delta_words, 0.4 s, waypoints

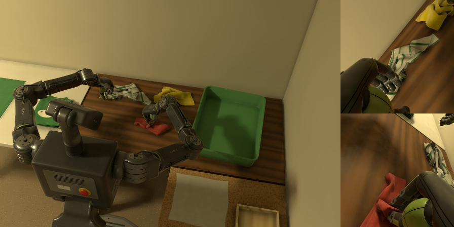R -80 1437 1298, 0 100 2, -88 -1 47, 1, tips 16 36 125, 21 51 126, 4 54 125, -13 53 122, -28 53 109. L -310 1328 1394, 0 100 0, -51 0 -86, 36, tips 15 -22 124, 21 -72 125, 4 -72 125, -12 -73 121, -27 -74 109. Base. Camera 2248, 2 72 69, 100 -2 0

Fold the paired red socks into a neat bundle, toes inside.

R right 2 near 1 open 29t499487499i500518500m500516500r500516500l501518500 L right 0 close 1t500500500i500500500m500500500r500500500l500500500 B500500500
